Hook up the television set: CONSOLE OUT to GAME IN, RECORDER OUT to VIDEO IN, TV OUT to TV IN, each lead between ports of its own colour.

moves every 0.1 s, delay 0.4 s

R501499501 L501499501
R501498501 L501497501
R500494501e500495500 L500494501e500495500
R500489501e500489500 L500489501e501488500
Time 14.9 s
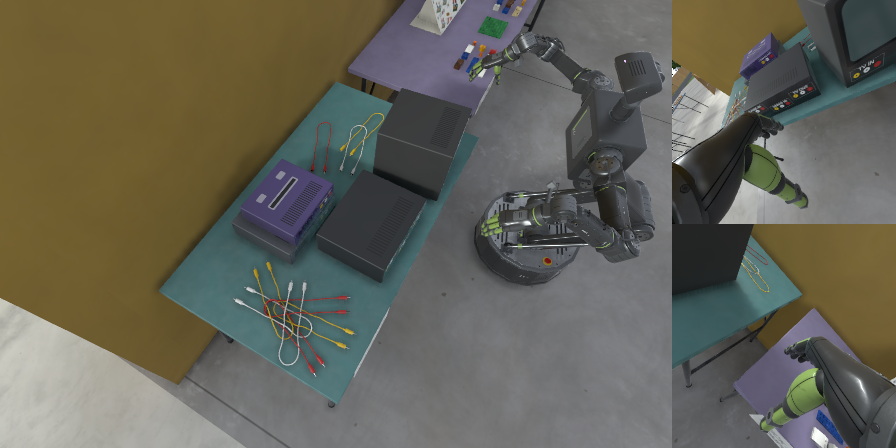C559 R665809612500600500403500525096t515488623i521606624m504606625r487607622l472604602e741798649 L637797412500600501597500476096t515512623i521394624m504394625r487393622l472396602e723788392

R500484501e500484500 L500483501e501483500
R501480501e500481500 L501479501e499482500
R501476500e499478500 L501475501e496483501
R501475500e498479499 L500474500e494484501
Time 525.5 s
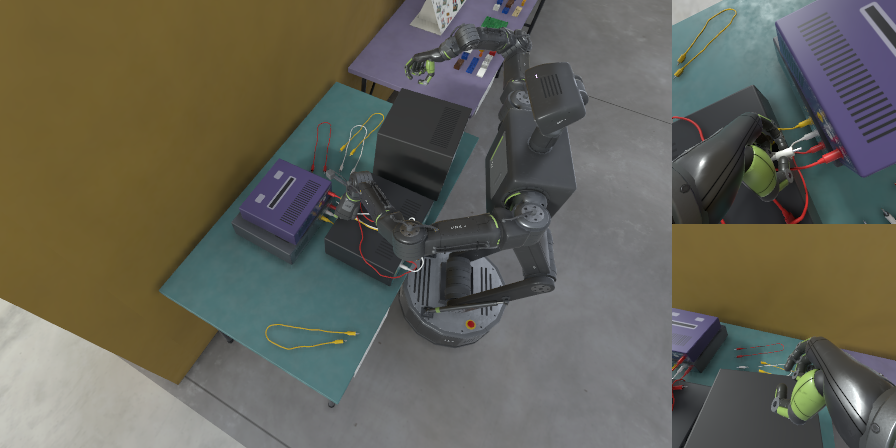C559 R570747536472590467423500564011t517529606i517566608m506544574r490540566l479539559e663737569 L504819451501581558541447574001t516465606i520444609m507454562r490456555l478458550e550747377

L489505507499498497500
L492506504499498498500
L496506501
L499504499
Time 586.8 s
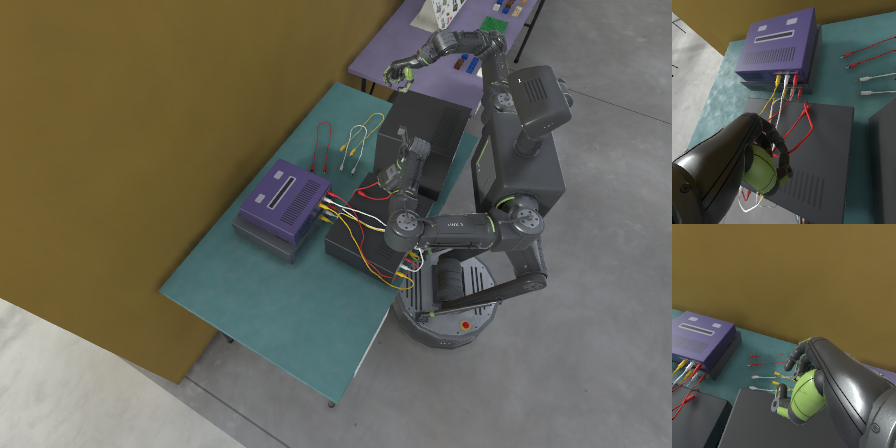C559 R551747526475590465418500558011t517529606i517566608m506544574r490540566l479539559e641736568 L548787455531593519591466524000t517460607i519448608m507455563r490457556l478458551e544732376

L492477511505485497500
L492479510504486498500
L493483508503488499500
L496488506503491499500
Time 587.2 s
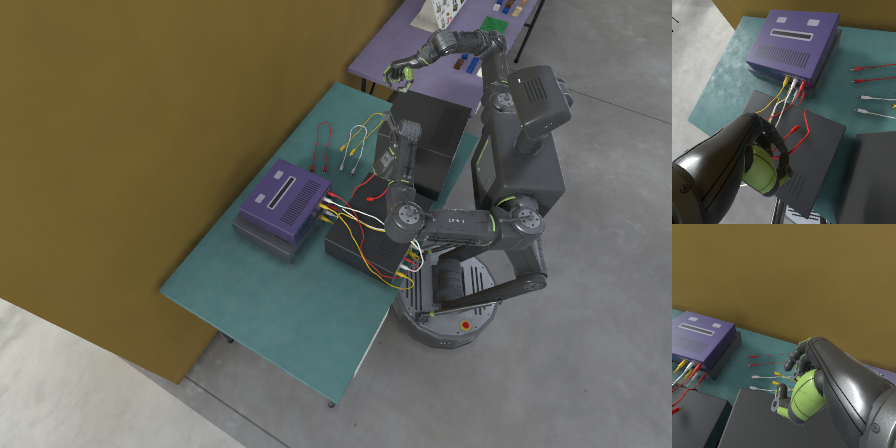C559 R551747526475590465418500558011t517529606i517566608m506544574r490540566l479539559e641736568 L543775462533589533579455542000t517460607i519448608m507455563r490457556l478458551e544727380

L498493503
hold
hold
hold
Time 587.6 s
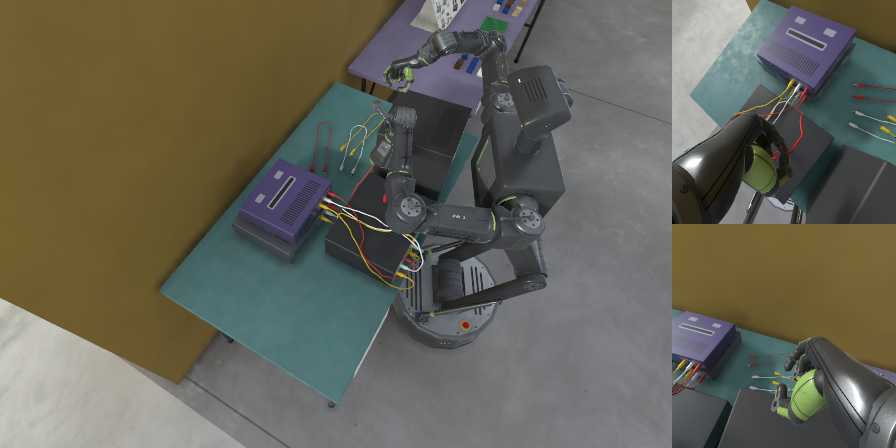C559 R551747526475590465418500558011t517529606i517566608m506544574r490540566l479539559e641736568 L540768466528586542569451554000t517460607i519448608m507455563r490457556l478458551e545725383

hold
hold
hold
hold
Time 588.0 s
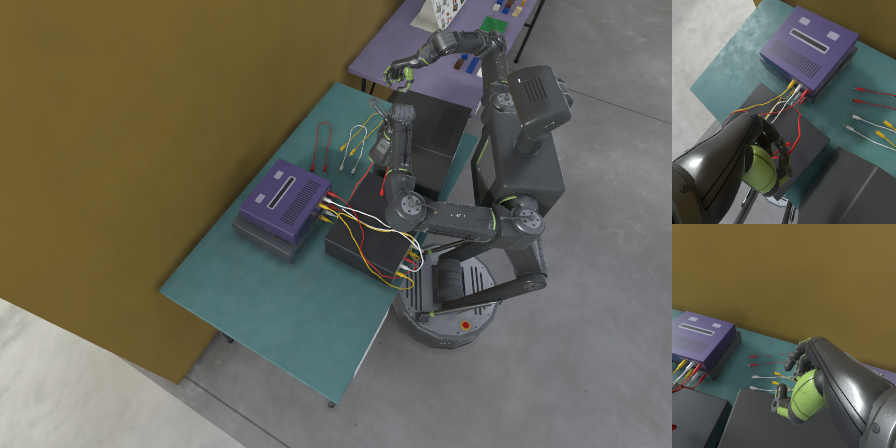C559 R551747526475590465418500558011t517529606i517566608m506544574r490540566l479539559e641736568 L539766468527585545566450555000t517460607i519448608m507455563r490457556l478458551e545724384

hold
hold
hold
hold
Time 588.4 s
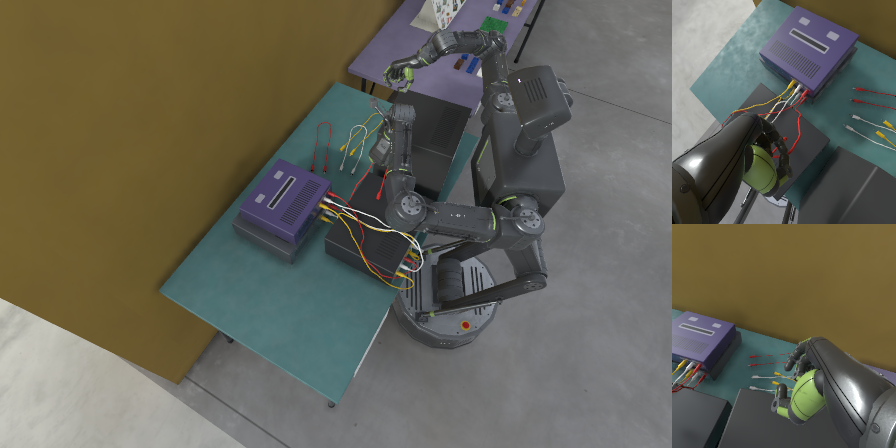C559 R551747526475590465418500558011t517529606i517566608m506544574r490540566l479539559e641736568 L539766468527585545566450555000t517460607i519448608m507455563r490457556l478458551e545724384

hold
hold
hold
hold
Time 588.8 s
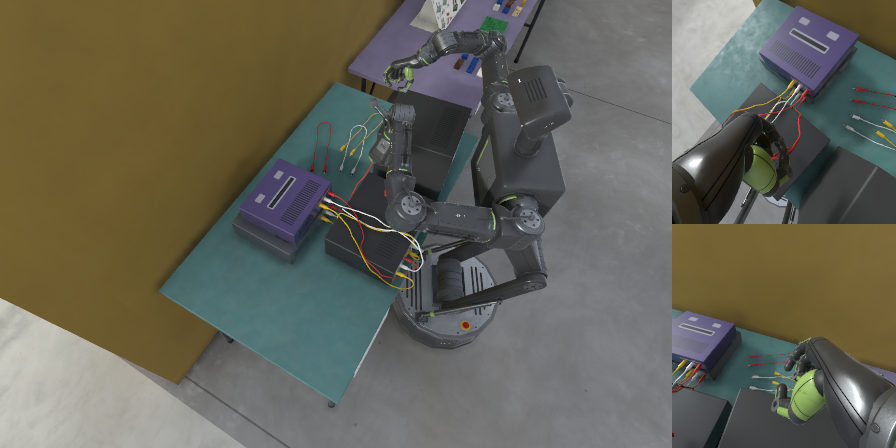C559 R551747526475590465418500558011t517529606i517566608m506544574r490540566l479539559e641736568 L539766468527585545566450555000t517460607i519448608m507455563r490457556l478458551e545724384

hold
hold
hold
hold
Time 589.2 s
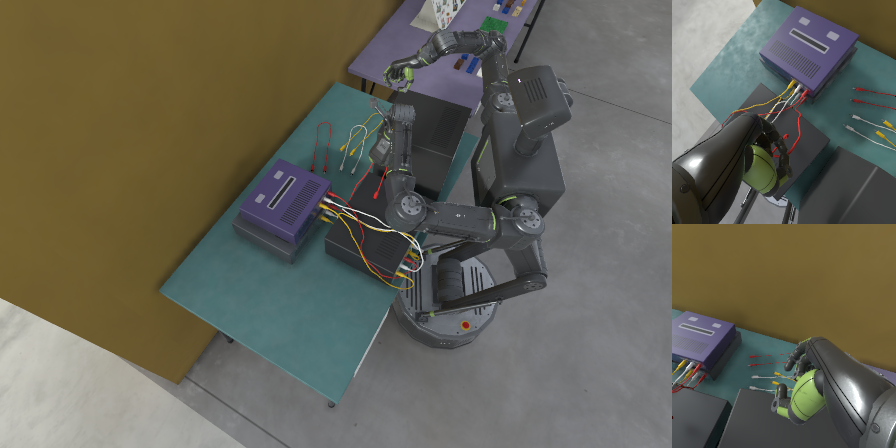C559 R551747526475590465418500558011t517529606i517566608m506544574r490540566l479539559e641736568 L539766468527585545566450555000t517460607i519448608m507455563r490457556l478458551e545724384

hold
hold
hold
hold
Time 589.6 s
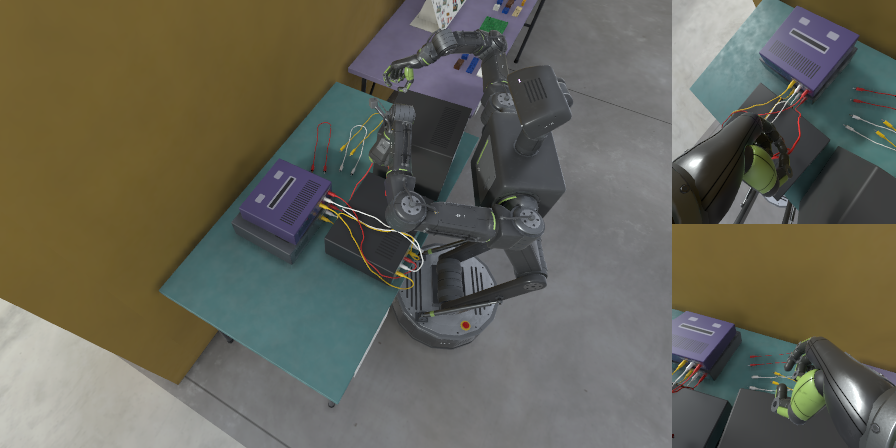C559 R551747526475590465418500558011t517529606i517566608m506544574r490540566l479539559e641736568 L539766468527585545566450555000t517460607i519448608m507455563r490457556l478458551e545724384

hold
hold
hold
hold
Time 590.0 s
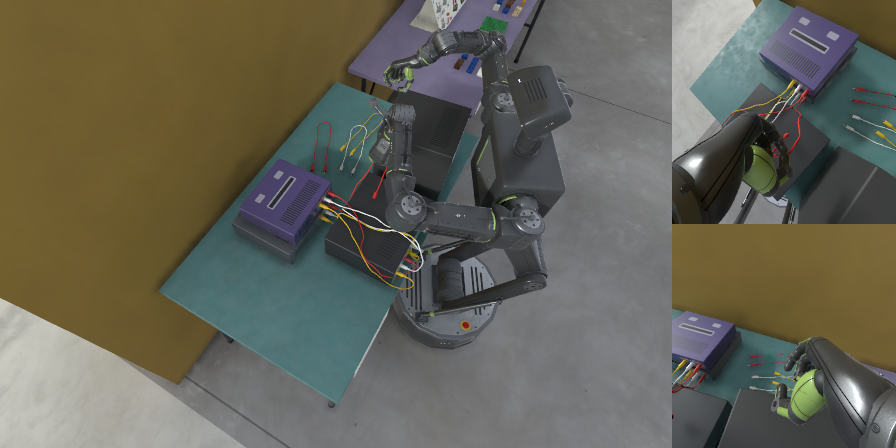C559 R551747526475590465418500558011t517529606i517566608m506544574r490540566l479539559e641736568 L539766468527585545566450555000t517460607i519448608m507455563r490457556l478458551e545724384

hold
hold
hold
hold
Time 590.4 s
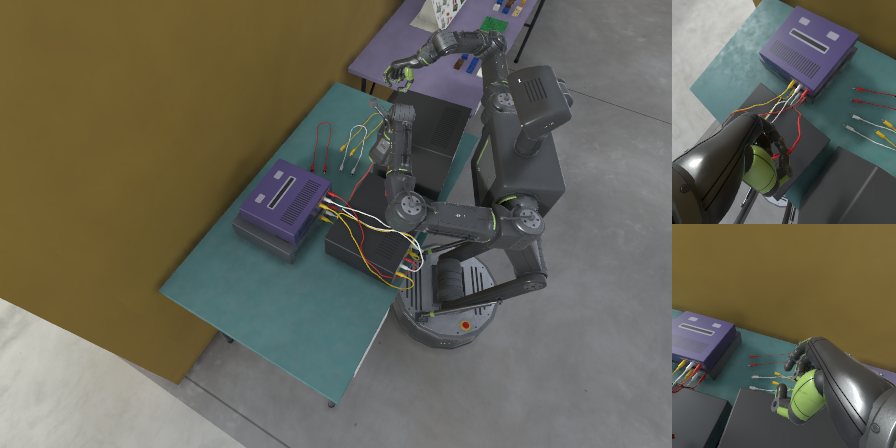C559 R551747526475590465418500558011t517529606i517566608m506544574r490540566l479539559e641736568 L539766468527585545566450555000t517460607i519448608m507455563r490457556l478458551e545724384

hold
hold
hold
hold
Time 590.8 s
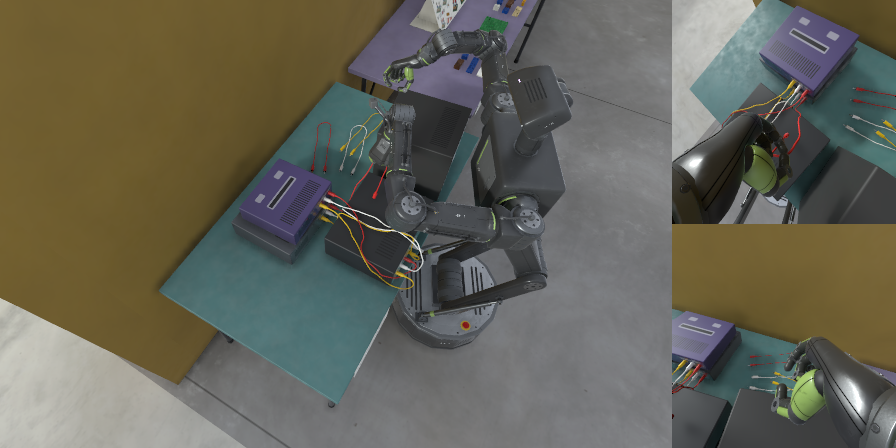C559 R551747526475590465418500558011t517529606i517566608m506544574r490540566l479539559e641736568 L539766468527585545566450555000t517460607i519448608m507455563r490457556l478458551e545724384

hold
hold
hold
hold
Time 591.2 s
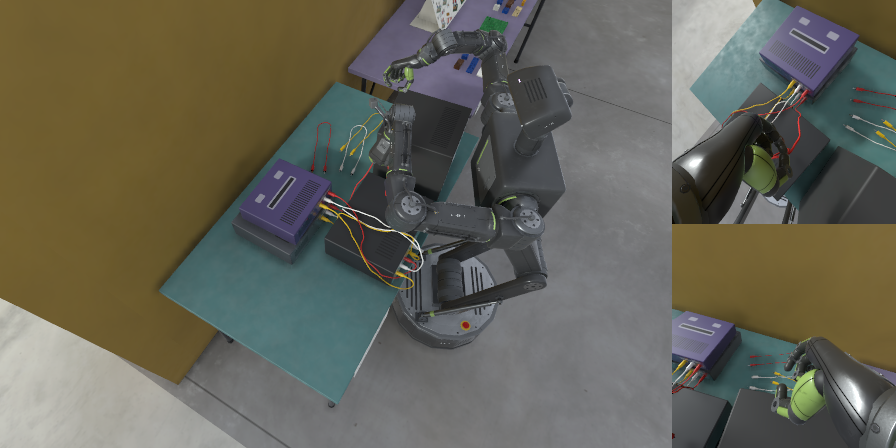C559 R551747526475590465418500558011t517529606i517566608m506544574r490540566l479539559e641736568 L539766468527585545566450555000t517460607i519448608m507455563r490457556l478458551e545724384

hold
hold
hold
hold
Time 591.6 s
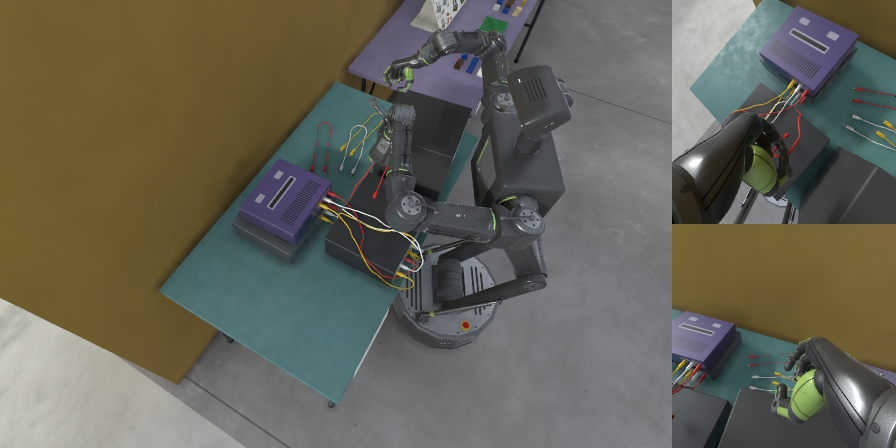C559 R551747526475590465418500558011t517529606i517566608m506544574r490540566l479539559e641736568 L539766468527585545566450555000t517460607i519448608m507455563r490457556l478458551e545724384

hold
hold
hold
hold
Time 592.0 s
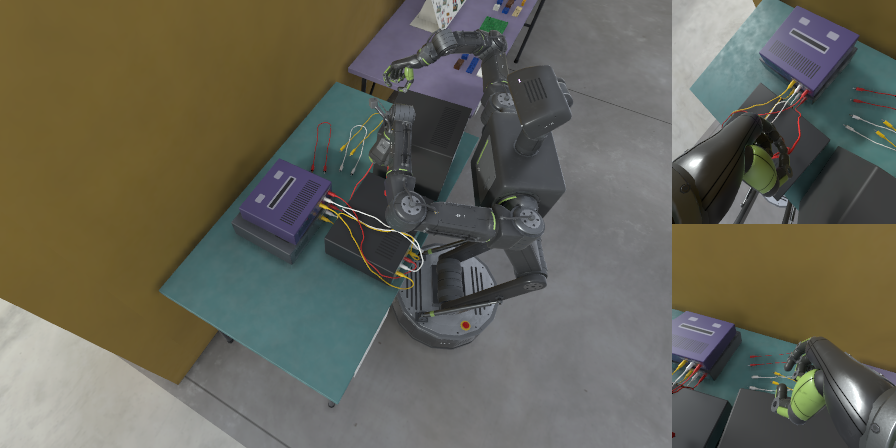C559 R551747526475590465418500558011t517529606i517566608m506544574r490540566l479539559e641736568 L539766468527585545566450555000t517460607i519448608m507455563r490457556l478458551e545724384

hold
hold
hold
hold
